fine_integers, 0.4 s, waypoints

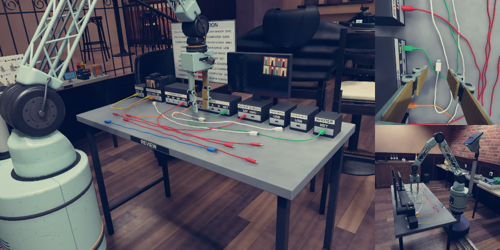R 707 -43 72, 0 0 -100, -99 12 0, 56. Base. Camera -251 -874 466, 67 65 -36, 67 -74 -8
70731,-4255,7198,-20833,23489,34,5596,0,0,0

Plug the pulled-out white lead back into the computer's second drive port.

70349,-4337,2750,-21752,22684,30,2696,0,0,0
